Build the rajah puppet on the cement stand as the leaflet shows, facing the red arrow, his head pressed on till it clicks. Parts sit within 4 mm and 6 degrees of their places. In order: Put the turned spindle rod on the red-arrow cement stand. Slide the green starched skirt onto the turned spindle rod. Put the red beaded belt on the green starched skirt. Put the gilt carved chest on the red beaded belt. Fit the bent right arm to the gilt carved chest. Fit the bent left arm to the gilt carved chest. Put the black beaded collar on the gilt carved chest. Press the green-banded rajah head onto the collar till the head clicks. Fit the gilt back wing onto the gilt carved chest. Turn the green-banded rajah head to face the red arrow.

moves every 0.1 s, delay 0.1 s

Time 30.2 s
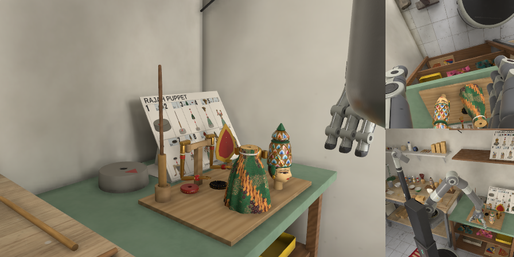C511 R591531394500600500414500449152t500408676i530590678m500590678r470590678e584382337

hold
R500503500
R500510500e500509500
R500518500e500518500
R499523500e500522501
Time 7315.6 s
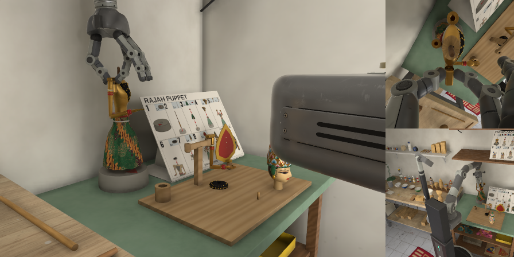C511 R445501459504600501599496486011t500482675i530594676m500516678r470595676e503423381

R500503500
hold
R500500500
hold
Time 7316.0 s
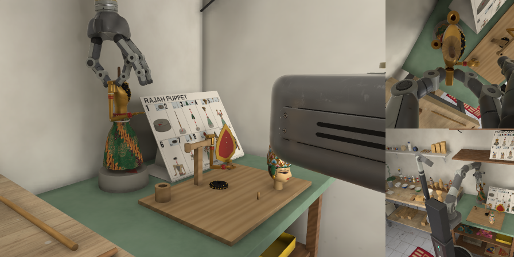C511 R445503459503600503599497486010t500482675i530594676m500516678r470595676e503422380

hold
Rt500504498m500492497
Rt500499500m500499500
Rt500499500m500502500
Rt500498500m500503500
Rt500497500m500504500
Rt500492500i500509496m500508500r500508496
Rt500492500i500516492m500508500r500519490
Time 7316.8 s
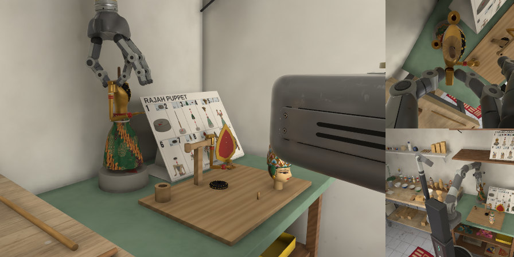C511 R445503459503600503599497486018t500478676i530594676m500520678r470595676e503422380

Ri500521488r500520488
Ri500519487r500518488
Ri500514490r500512490
R500497500i500509493r500509493
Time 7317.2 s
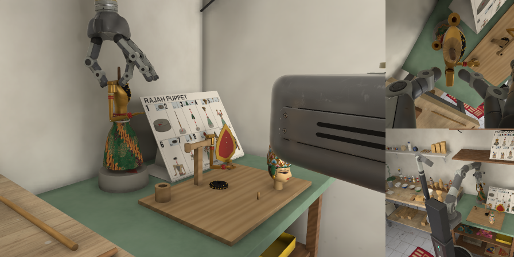C511 R445503459503600503599497486031t500472676i530615665m500526678r470615665e503422380

R500493500i500505496
R499486500
R499480500i500502498
R499479500
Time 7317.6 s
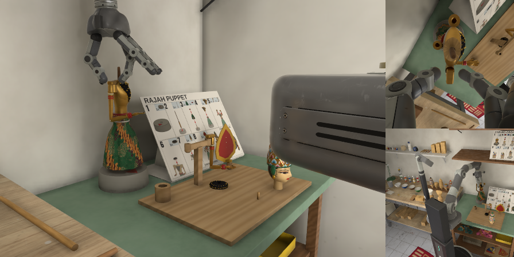C511 R444500459503600503599498486032t500471676i530623659m500527678r470624657e503421380

R499484500
R500491500i500503497r500500499
R500497500
Rr500501499
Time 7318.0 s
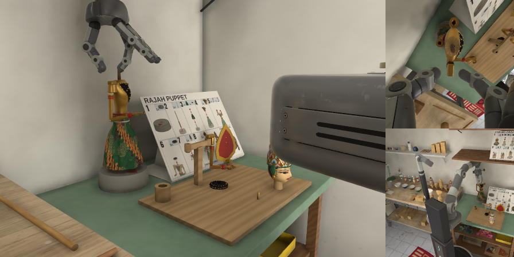C511 R444493460503600503599497486032t500471676i530622659m500527678r470624658e504421380

hold
hold
R507503501501502500500
R515506501502504499500
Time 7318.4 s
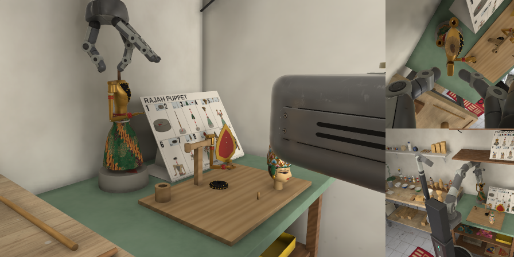C511 R444493460503600503599497486032t500471676i530622659m500527678r470625656e504421380

R525510501502507498500e511481493
R533515502502509499500e514478492
R538519504502511499500e514480492
R540520503502511500500e513483494
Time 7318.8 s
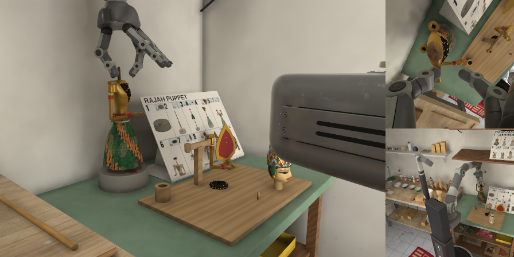C511 R454497460505600506597496476032t500471676i530622659m500527678r470625657e508413377

R539521503501511500500
R539522503501511500500
R539523504503511499500
R539525503504511497500
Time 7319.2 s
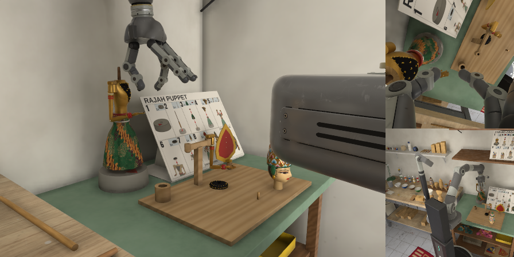C511 R474509462506600507591497458032t500471676i530622659m500527678r470625657e514406374

R537525502506511495500
R535526501509510494500
R532525501511509493500
R528522501512508492500
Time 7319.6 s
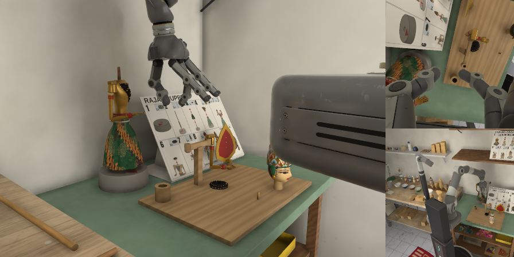C511 R489519463513598515583497445032t500471676i530622659m500527678r470625657e513405372

R525521501512507491500
R522521500513507490500
R519518500513506491500
R516516500512504492500e466522479
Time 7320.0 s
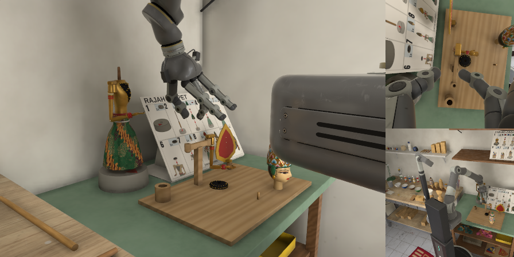C511 R501528463528591529576498435032t500471676i530622659m500527678r470625657e505408366

R512511501509503493500e469522481
R507507501506502495500e479517486
Re489510492
hold
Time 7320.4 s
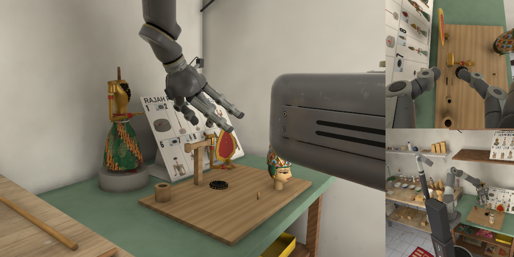C511 R507534464538584539572500431032t500471676i530622659m500527678r470625657e492417358

hold
hold
R502503501
R503507503e495507501
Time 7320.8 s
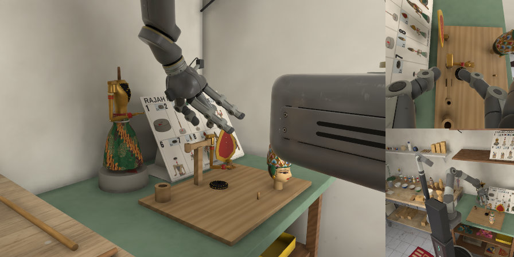C511 R507534464539583540572500431032t500471676i530622659m500527678r470625657e492417358

R506512505e492513502
R507516507e491516504
R508518509500499500500e491517506
R508517509e492517506
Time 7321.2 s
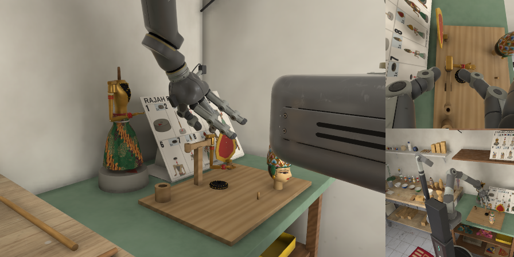C511 R509539466539583539572499431032t500471676i530622659m500527678r470625657e489422359

R506513506e494513504
R504508503
R502503501
hold
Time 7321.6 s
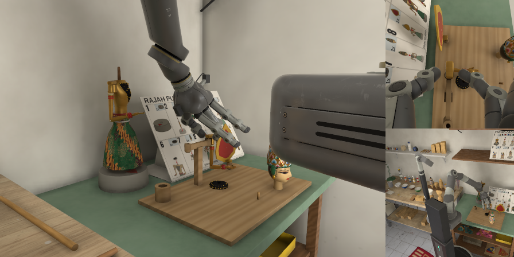C511 R512545469539583540572499431032t500471676i530622659m500527678r470625657e487428362

R500500500
Rt500504500i500502498m500496500
Rt500505500m500495500
Rm500495500
Rt500505500i500503497m500495500
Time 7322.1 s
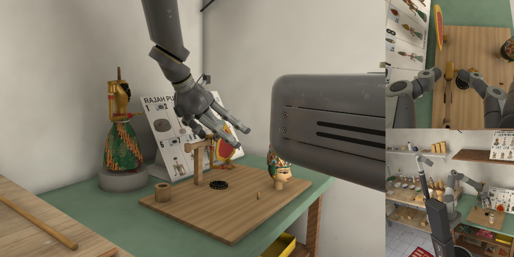C511 R512545469538583540573499431027t500474676i530622660m500524678r470625657e487428362

Rt500505500m500495500
Rm500495500
Rt500505500m500495500
Rt500505500m500495500
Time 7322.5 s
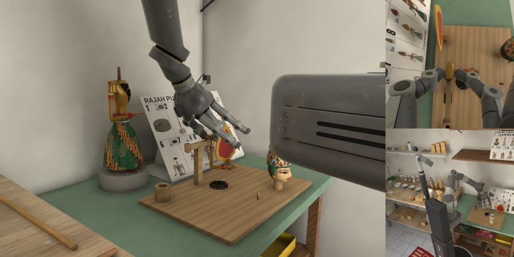C511 R512545469538583540573499431016t500479676i530621660m500518678r470625657e487428362

R500500500t500499500m500495500
Rt500503499i500503497m500495498r500499501
Rt500506497i500499500m500490495r500494505
Rt500511496i500496504m500486493r500493506
